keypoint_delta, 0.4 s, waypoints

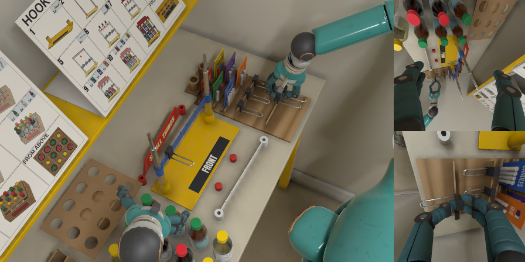R 179 1109 811, -18 98 9, -87 -21 45, 8, tips 0 -13 146, 12 12 147, -12 13 147. L -151 905 376, -6 76 64, -87 -35 34, 126, tips 0 75 145, 12 -74 147, -12 -74 147. Base. Camera 1208, -5 85 53, 100 6 0

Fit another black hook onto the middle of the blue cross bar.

R433429460494498505508501498t500514493i500488496m500490496 L500500500 B500500500
